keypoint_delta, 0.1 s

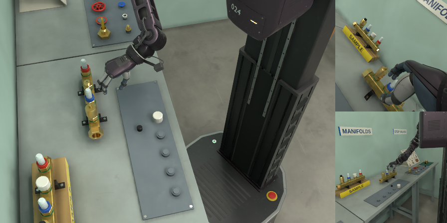R -165 978 814, -30 94 -15, -83 -33 -45, 45, tips 12 11 104, 20 68 105, 5 68 105, -8 34 53, -18 34 49. Base. Camera 1123, 0 80 60, 100 0 0

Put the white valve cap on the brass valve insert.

R553525495501498495511502495t500500500i500500500m500500500r500500502l501499501 B500500500
